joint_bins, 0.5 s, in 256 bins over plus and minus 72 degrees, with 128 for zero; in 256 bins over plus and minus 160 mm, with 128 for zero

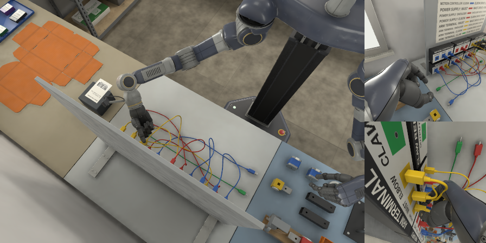R joints 59 52 -40 61 83 -88 110, 590 -362 172, 61 79 -1, -3 1 -100, 1, tips 14 35 124, 16 58 126, 6 44 65, -10 42 58, -22 40 53. L joints 61 39 -30 112 80 -99 13, 422 221 273, -2 -62 -79, -95 25 -17, 12, tips 15 -27 125, 15 -66 125, 6 -43 74, -10 -40 66, -22 -39 59. Torso joints 530. Base. Camera 736 -63 1056, -31 -23 -92, -54 84 -3

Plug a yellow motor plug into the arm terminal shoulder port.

131 128 129 129 129 125 128 36 128 116 130 127 142 131 128 128 132 128 127 133 128 127 131 128 128 128 128 128 128 128 32 128 128 128 128 128 128 128 128 128 128 128 128 128 128 128 128 128 128 128
